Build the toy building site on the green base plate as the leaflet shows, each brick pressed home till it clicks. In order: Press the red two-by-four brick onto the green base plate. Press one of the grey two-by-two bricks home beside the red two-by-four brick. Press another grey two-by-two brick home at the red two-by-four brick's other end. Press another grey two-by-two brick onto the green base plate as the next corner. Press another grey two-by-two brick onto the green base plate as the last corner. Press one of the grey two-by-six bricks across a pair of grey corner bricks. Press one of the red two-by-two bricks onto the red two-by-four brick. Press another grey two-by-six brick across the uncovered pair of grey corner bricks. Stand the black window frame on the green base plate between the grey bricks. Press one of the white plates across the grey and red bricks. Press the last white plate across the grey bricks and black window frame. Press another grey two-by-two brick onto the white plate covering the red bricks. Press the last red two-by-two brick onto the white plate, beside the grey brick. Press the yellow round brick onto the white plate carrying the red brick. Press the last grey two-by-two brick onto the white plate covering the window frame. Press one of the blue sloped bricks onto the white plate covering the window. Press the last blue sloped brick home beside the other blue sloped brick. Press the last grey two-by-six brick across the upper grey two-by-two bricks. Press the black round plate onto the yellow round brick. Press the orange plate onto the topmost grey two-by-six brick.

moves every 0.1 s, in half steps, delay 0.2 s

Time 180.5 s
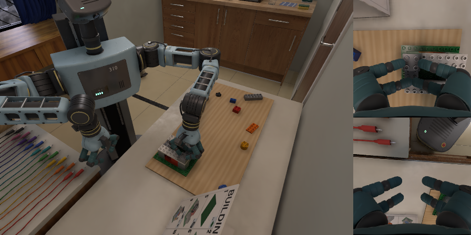C544 R428645352500600500546500589032t519476609i519524609m481524609r481476609e353578343 L501657360487596475416503554020t519517609i519481610m481493605r481507605e528604447

hold
Lt500496497
L499500503t500498499i500503498
L499502503t500501500i500499500
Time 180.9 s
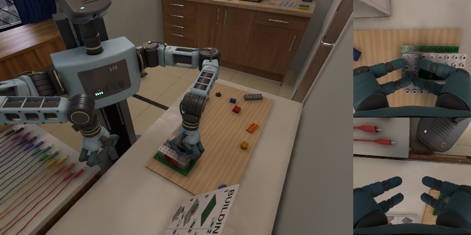C544 R428645352500600500546500589032t519476609i519524609m481524609r481476609e353577343 L501657360487596475416503554020t519517609i519481610m481491606r481509606e528604447

L499504503t500503500i500497500m500498500r500502500
Lt500505500i500495500m500495500r500504500
L498500501t500507500i500494500m500487501r500513501
L498494501i500497499m500488502r500512502
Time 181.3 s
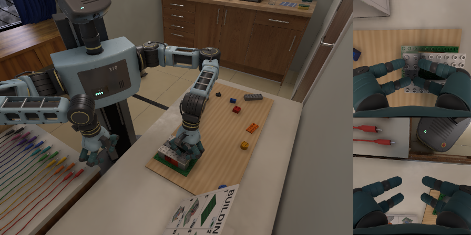C544 R428645352500600500546500589032t519476609i519524609m481524609r481476609e353577343 L501657360487596475416503554023t519518609i519479610m481490606r481510606e528604447

L501484502m500490502r500510502
L502476504500498500500
L508476514502488499500r500503501
L520482526502472499500
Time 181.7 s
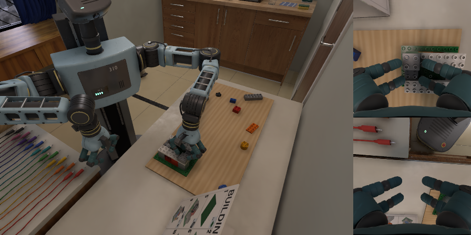C544 R428645352500600500546500589032t519476609i519524609m481524609r481476609e353578343 L501656360487596475416503554033t519524609i519475609m481478608r481522608e528604448

L537490547504446498500e510484546
L555496570508422499500
L572498589510400498500
L581498600511388500500
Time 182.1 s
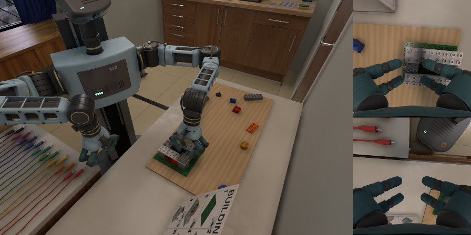C544 R428645352500600500546500589032t519476609i519524609m481524609r481476609e353578343 L504654364492596474408503540033t519524609i519476609m481476609r481524609e530602453

L585498605512380502500
L589498608512376504500
L589498608513376505500
L591500609511376506500
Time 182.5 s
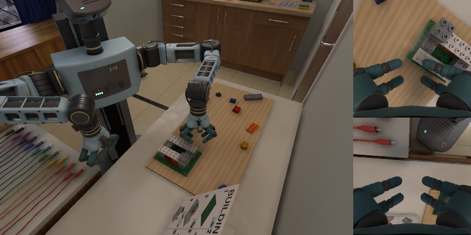C544 R428645352500600500546500589032t519476609i519524609m481524609r481476609e353578343 L517654378505598479401502484033t519524609i519476609m481476609r481524609e531601466

L591500609509376507500
L591500609509374507500
L591498609508374510500
L591498609506374510500
